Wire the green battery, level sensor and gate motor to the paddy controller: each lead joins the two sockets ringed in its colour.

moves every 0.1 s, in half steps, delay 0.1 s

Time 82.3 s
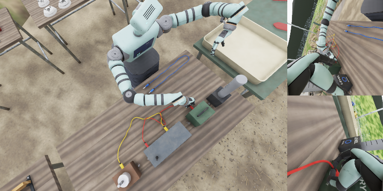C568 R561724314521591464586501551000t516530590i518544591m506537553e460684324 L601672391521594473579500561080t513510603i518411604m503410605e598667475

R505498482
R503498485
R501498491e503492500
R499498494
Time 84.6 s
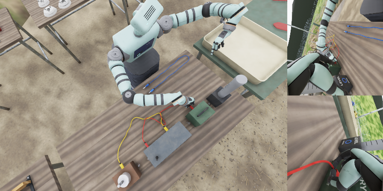C568 R560724315520591464586501550000t515530590i518545592m506537553e459683323 L600673391520594472581500559059t513510603i513412604m505463563e598667476

Rt499490501i498513499 L415526485497532498500t500495501
Rt500493501i498510500 L405530482494536498500t500496501
R498492503t500497500i499504500 L399530483494538498500t500488502i500509502m500500498
R493478510 L397532484494540498500t500498500i500502500m500501500
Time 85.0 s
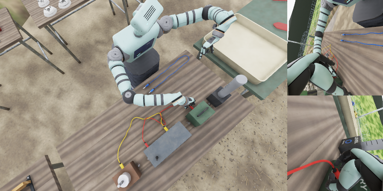C568 R560725314520591464586501550013t514521591i515557591m506536562e459683323 L583679387515592465592500539053t513505605i513415605m505463563e599672473

R489462516 L398532482493540500500t500497497i500503499
R482450526t500501500 L396532481493540500500t500500496m500500501
R474440530i500499500 L396534481494540501500t500497494i500502494
R465438529 L399532480494540501500t500497494i500502494
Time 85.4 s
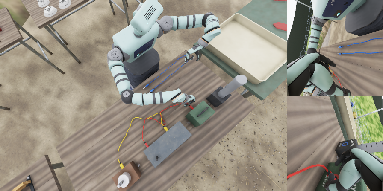C568 R558717318521591464586501550014t514521591i515558592m506536562e457679322 L560687382505590457599499510045t513500603i513421606m505464563e600679462

R451438522t500499500i499500500 L399532480492540501500t500496493i500503493
R431442501502498501500t500499500 L399532480493538503500t500496494i500503494
R415450482503496502500 L399532480493538503500t499495494i499504494
R407456469503496502500i500501500 L399532480493540503500t499495495i499504494
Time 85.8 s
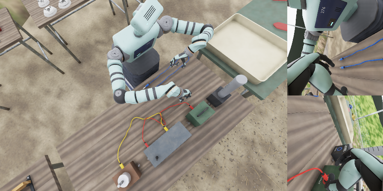C568 R548704321521591464586501551014t514521591i514558592m506536562e447671320 L537695377491588453598500480038t513495596i513425598m505463563e597687444

R404460462503496502500t500499500 L399532480493538503500t500495496i500504495
R405462461503494502500e420488503 L402532480493538503500t500496498i500504497
R405462461503494502500t500499500i500501500e424488508 L403532481494538505500t501496499i501505499
R405460461503496502500e429490511 L403534481494538505500t500496500
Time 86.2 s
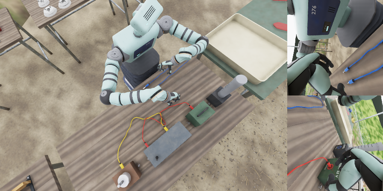C568 R527696313521592466584500554015t514520591i514559592m506536562e428668319 L514703372475586455587500451030t513489591i513430592m505463563e588695426

R405460461503496502500t500499500i500501500e434488515 L405536482495538504500t501495500i501505500
R405462461503496502500e436488518 L415542485495532504500i500503499
R405460461503496502500t500499500i500501500 L433550487495526504500t501493498i501508497m500500498
R407460462 L463560494496516502500t500501500i500503500m500500499
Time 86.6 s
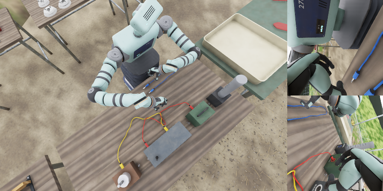C568 R506688304522593469583500556016t514519591i514560592m506536562e411664323 L493712367460583461570500429022t513485591i514436592m505463563e573703411

R407462462502496501500t500499500i500501500 L486562500t500499499i501504499
R407460462502494504500 L496550502499500502500t501490497i502512496m500500498
R409460463502496504500t500499500i500501500 L500534503t500499500i500502500m500500501
R415464465503498502500 L500516503500500500500t500501501i499496502
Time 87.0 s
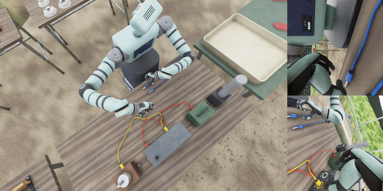C568 R485680295522593471581500559017t514518591i514561592m506536562e400662328 L487725366456582463565500424016t514481590i515442590m505463561e567712410

R426468470502498501500 L500502503
R446476479e501506496
R466484486500498503500e507524490
R485492494e514518488 Lt500501500
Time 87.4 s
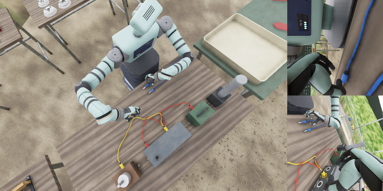C568 R470673288522594472580499560018t514518591i514561592m506536562e396661330 L487728366456582463565500424018t514482590i514439592m505463562e567714411

hold
R500498503
hold
hold
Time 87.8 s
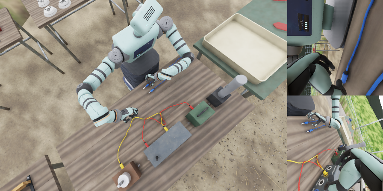C568 R468673287521594473579500561018t514518591i514561592m506536562e397663329 L488728366456582463565500424019t514483590i514438592m505463562e567714411

hold
L503498502
R502496504 L505498503
hold
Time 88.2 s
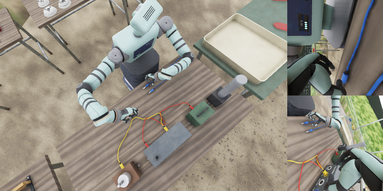C568 R467673287521594473579500561018t514518591i514561592m506536562e397663329 L488728366456582463565500424019t514483590i514438592m505463562e567714411

R501496506
hold
hold
Le511476498
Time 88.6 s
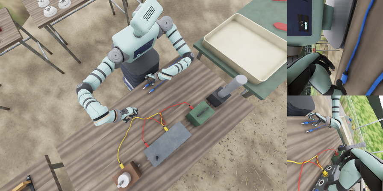C568 R468673287521594473579500561018t514518591i514561592m506536562e397663329 L488728366456582463565500424019t514483590i514438592m505463562e568714411

Le528444495
Le532426493
Le527420492
Le519420491
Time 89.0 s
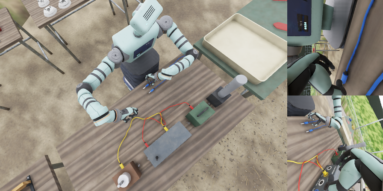C568 R468673287521594473579500561018t514518591i514561592m506536562e397663329 L488728366456582463565500424019t514483590i514438592m505463562e572704410

Le509442494
hold
hold
hold
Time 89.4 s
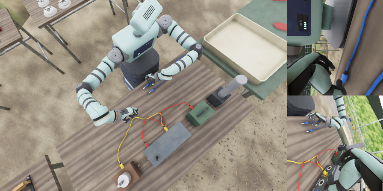C568 R468673287521594473579500561018t514518591i514561592m506536562e396662329 L488727366456582463565500424019t514483590i514438592m505463562e575691410

hold
L499510504t501495500i501505500
L500522507500502500500
L501522506i501505500
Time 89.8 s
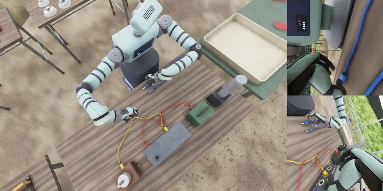C568 R468673287521594473579500561018t514518591i514561592m506536562e397662329 L488730366456582463564500424016t514481590i514440592m505463562e575692410

L500518503i500503500
L500516503i500502500
L499512504t500499500
L499506504t499501499i500502499
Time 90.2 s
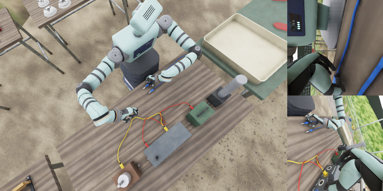C568 R468673287521594473579500561018t514518591i514561592m506536562e397662329 L488734367456582463564500423011t515478591i514444592m505463562e575696410

Lt500498499i501505498m500500498
Lt500501500i500501500m501500500
Lt500498500i500502500m500500499
Lt500495499i500504499m500500497
Lt500496500i500504500m500500501
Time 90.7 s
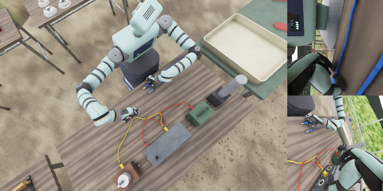C568 R468673287521594473579500561018t514518591i514561592m506536562e396662329 L488735367456582463564500423009t514477590i515447591m505463562e575696410

Lt500496501i500504501
Li500504501
Lt500498501i500504501
Lt500498500i500505500
